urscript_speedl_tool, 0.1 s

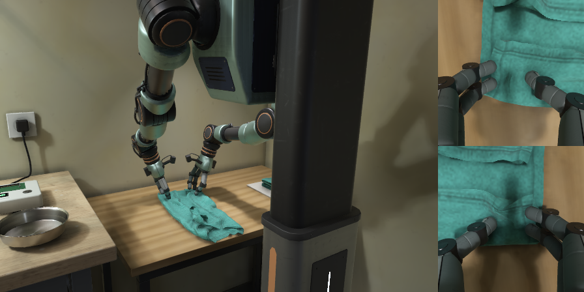R -92 499 1296, -34 94 -4, -40 -10 91, 33, tips 0 -26 145, 12 24 147, -12 25 147. L -199 499 1254, 28 93 23, 40 11 -91, 33, tips 0 26 145, 12 -25 146, -12 -25 147. Base. Camera 520, 0 24 97, 100 -1 0

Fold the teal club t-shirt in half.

speedl(in_tool([0.000, 0.000, 0.000, 0.00, 0.00, 0.00]), a=5) # right
rq_move(193) # right
set_thumb([0.000, 0.027, -0.001]) # right
set_index([0.000, -0.024, 0.000]) # right
set_middle([0.000, -0.026, -0.006]) # right
speedl(in_tool([-0.001, 0.005, -0.003, 0.00, 0.00, 0.00]), a=5) # left
rq_move(191) # left
set_thumb([0.000, -0.021, -0.009]) # left
set_index([0.000, 0.021, 0.008]) # left
set_middle([0.000, 0.026, 0.007]) # left
set_base([0.000, 0.000, 0.00])
